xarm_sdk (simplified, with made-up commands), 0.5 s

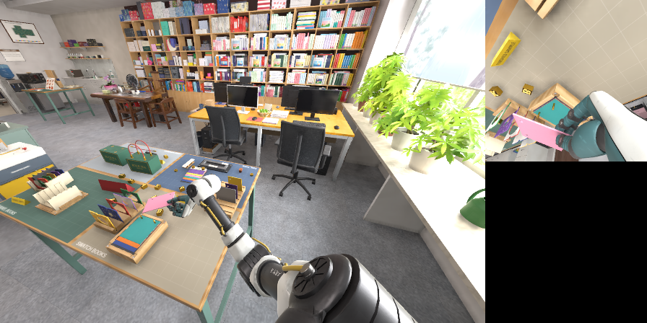R 619 -209 180, 80 59 -10, -19 9 -98, 0, tips 15 38 125, 24 51 126, 6 53 126, -10 41 61, -22 40 55. Base. Head -46 32. Camera 56 -73 712, 59 -60 -54, -72 -70 0
arm.set_servo_cartesian([619.0, -208.7, 180.1, -95.7, 10.5, -54.9])
arm.set_gripper_position(0)
arm.move_thumb(15.2, 38.2, 125.1)
arm.move_index(24.2, 51.3, 126.1)
arm.move_middle(6.3, 52.8, 125.7)
arm.move_ring(-10.3, 40.8, 61.1)
arm.move_little(-21.7, 40.1, 55.4)
base.move(0.0, 0.0, 0.0)
head.move(-45.8, 32.3)

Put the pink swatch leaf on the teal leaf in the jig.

arm.set_servo_cartesian([618.7, -208.3, 180.6, -95.7, 10.4, -55.0])
arm.move_thumb(16.0, 45.7, 122.9)
arm.move_index(23.7, 47.2, 124.3)
arm.move_middle(6.1, 50.3, 124.3)
arm.move_ring(-10.0, 40.6, 61.3)
arm.move_little(-21.3, 40.1, 55.4)
base.move(32.3, 106.9, -7.5)
head.move(-45.6, 32.3)
